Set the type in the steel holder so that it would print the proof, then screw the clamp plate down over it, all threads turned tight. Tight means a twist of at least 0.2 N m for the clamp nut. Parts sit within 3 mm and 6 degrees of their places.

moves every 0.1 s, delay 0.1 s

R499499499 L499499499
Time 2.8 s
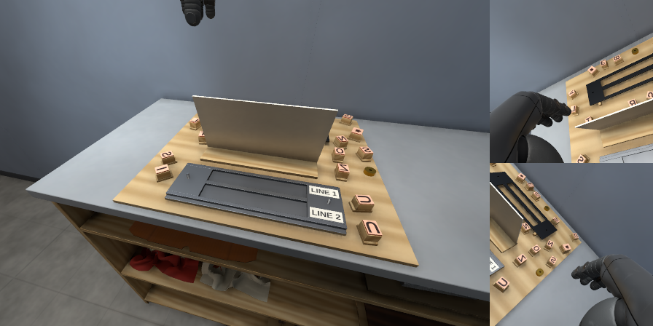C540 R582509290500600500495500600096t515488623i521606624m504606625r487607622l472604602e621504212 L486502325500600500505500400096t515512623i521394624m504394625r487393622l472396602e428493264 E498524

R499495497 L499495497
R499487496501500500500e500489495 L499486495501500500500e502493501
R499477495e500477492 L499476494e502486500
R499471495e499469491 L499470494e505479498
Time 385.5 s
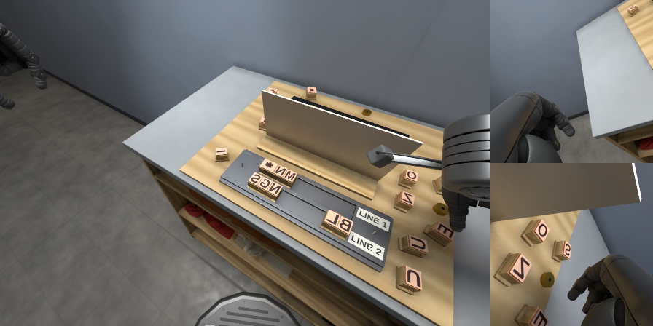C551 R592578290538588473557501582025t515519624i515574625m507544574r490541566l479539559e628520243 L410541319500600499472500404025t515481624i515425625m506457574r490460566l479461559e365540249 E507542

R528469525503463506500
R537479510502463506500
R539495489502464506500
R528511473501464506500e504584434
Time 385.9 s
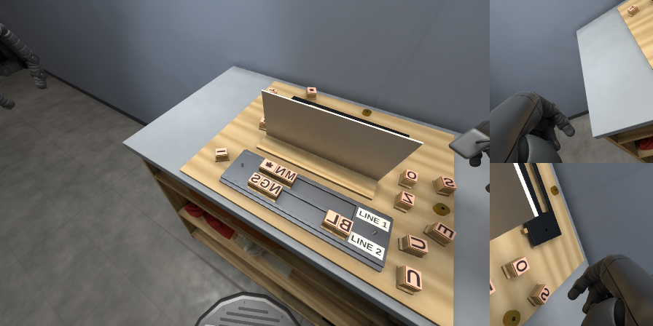C551 R603568299538592495509501600025t515519624i515575625m507544574r490541566l479539559e637543218 L410541319500600499472500404025t515481624i515425625m506457574r490460566l479461559e365540249 E507542

R505522465500463506500e492573440
R483526465499463505500e486551451
R468524472498464505500e487531468
R465519482497469504500e493516483
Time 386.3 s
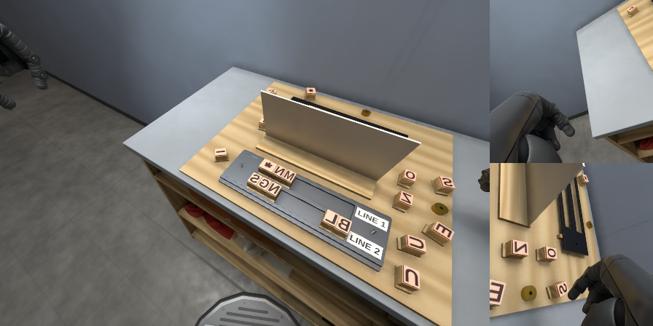C551 R604576288530595511464500593025t515519624i515575625m507544574r490541566l479539559e634564201 L410541320500600500472500404025t515481624i515425625m506457574r490460566l479461559e365541249 E507542

R470513490497475503500e498507494
R480508495498484502500
R490503498
R497501500499498501500
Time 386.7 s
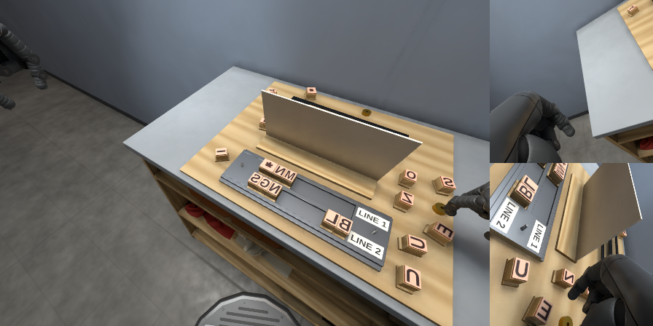C551 R592582282520596518433500574025t515519624i515575625m507544574r490541566l479539559e632568197 L410541320500600500472500404025t515481624i515425625m506457574r490460566l479461559e365540249 E507542

hold
hold
hold
hold
R499508501
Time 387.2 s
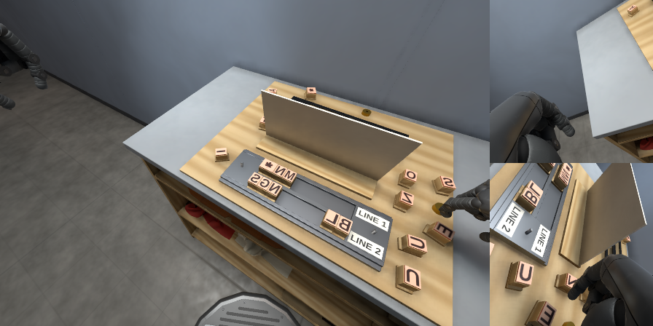C551 R591582282519597517432500574025t515519624i515575625m507544574r490541566l479539559e633568197 L410541320500600500472500404025t515481624i515425625m506457574r490460566l479461559e365540249 E507542

R497516501
R497520501
R499519502
R501516502e497506494
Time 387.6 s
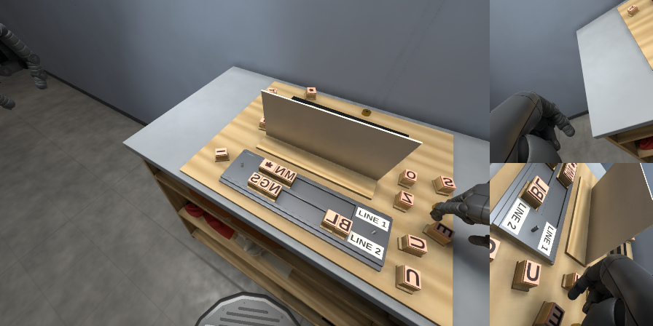C551 R590587283519597517432500574025t515519624i515575625m507544574r490541566l479539559e632569195 L410541320500600500472500404025t515481624i515425625m506457574r490460566l479461559e365540249 E507542

R502512502t500502500i500498500e497507497
R502507502e498504498
Rt501507499i501493499m500500498r500500498l500501498
R500501501t500503500i500496500m500500501r500499500l500500501
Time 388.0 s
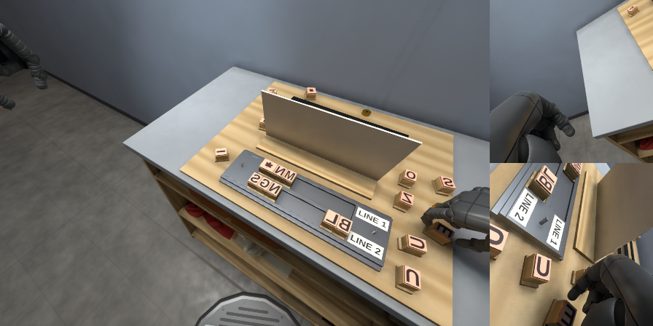C551 R591593284519597517432500574023t515521624i515573625m507544574r490541566l479539559e631571193 L410541320500600500472500404025t515481624i515425625m506457574r490460566l479461559e365541249 E507542

Rt500503501i500497501l500500501
Ri500498501
Rt500503500i500496500r500500501
Rt500501500
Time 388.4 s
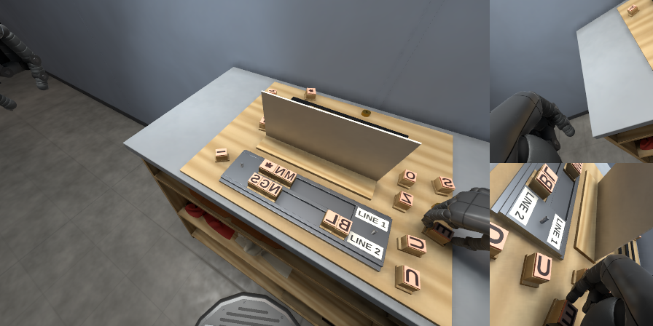C551 R591593284519597517432500574017t515524624i515569626m507543574r490540566l478539560e631571194 L410541320500600500472500404025t515481624i515425625m506457574r490460566l479461559e365541249 E507542

Rt500506499i500493499m500500499r500501499l501500499
Rt501510498i501489497m500500497r500500497l501500497
Rt501512497i501488497
Rm500500497r500500497l501500497
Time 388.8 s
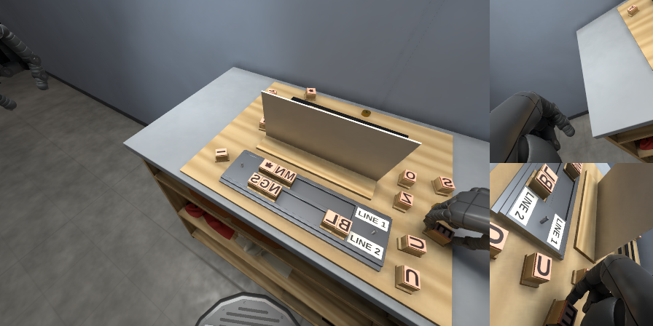C551 R591593284519597517432500574015t515525624i515566626m507543573r490540565l479539559e631571194 L410541320500600500472500404025t515481624i515425625m506457574r490460566l479461559e365541249 E507542

Rt501513497m500500497r500500497
R500498500i502488497m500500497r500500497l501501498
R500495500m500500497r500500497l500500498
R500488500
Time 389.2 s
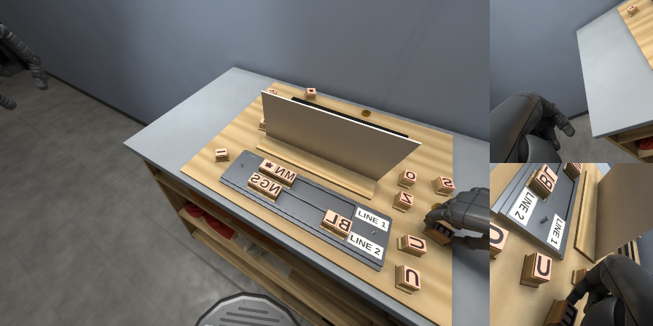C551 R591593284519597517432500574014t515526624i515566626m507544569r490540561l479539555e631571194 L410541320500600500472500404025t515481624i515425625m506457574r490460566l479461559e365541249 E507542

R501480500m500500497r500501497l500500498
R500471501500502500500
R497463502500504500500m500500497l500501498
R489456503499508501500
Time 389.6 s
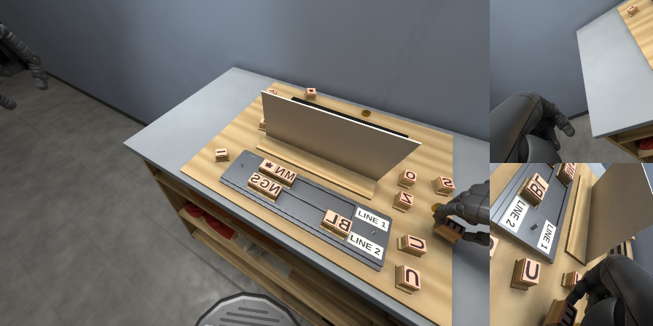C551 R591585284519597517433500574014t515526624i515566625m507544566r490541558l479540553e632568196 L410541320500600500472500404025t515481624i515425625m506457574r490460566l479461559e365541249 E507542

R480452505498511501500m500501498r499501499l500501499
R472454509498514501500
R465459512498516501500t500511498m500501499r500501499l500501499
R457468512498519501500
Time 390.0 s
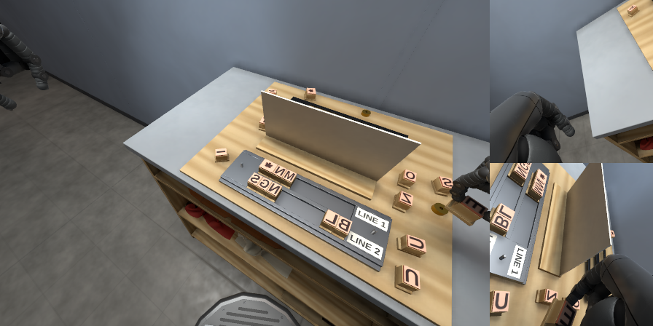C551 R583567285521597513445501583014t515526624i515565625m507545563r490541557l478541552e637553210 L410541320500600500472500404025t515481624i515425625m506457574r490460566l479461559e365541249 E507542

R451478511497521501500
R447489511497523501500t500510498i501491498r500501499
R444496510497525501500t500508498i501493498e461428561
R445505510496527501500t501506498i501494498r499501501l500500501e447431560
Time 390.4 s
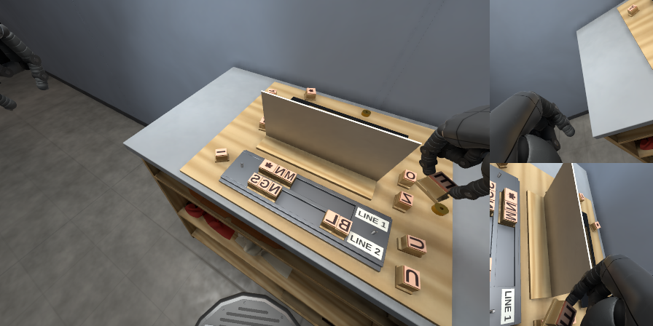C551 R564557289522597503471504595014t514526625i515565626m507545563r490542556l478541551e632525234 L410541320500600500472500404025t515481624i515425625m506457574r490460566l479461559e365541249 E507542

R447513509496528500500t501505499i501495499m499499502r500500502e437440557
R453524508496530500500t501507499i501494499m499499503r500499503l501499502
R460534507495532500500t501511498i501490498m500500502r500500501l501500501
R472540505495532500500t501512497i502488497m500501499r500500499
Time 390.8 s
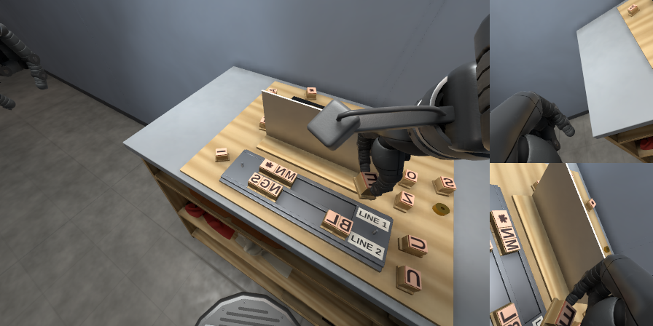C551 R543562292521597488510510599014t515526624i515566626m506544565r490542558l478541552e608500257 L410541320500600499472499404025t515481624i515425625m506457574r490460566l479461559e365540249 E507542

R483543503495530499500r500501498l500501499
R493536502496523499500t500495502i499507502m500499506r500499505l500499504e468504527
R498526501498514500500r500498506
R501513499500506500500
